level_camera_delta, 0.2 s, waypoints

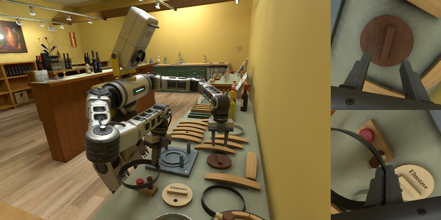R -63 431 653, -17 97 -17, 70 24 68, 3. L 239 443 802, 0 100 0, 99 0 -13, 45. Base. Camera 554, -2 31 95, 100 5 0

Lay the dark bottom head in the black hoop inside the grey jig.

R533493565500495500497 L500500500 B500500500
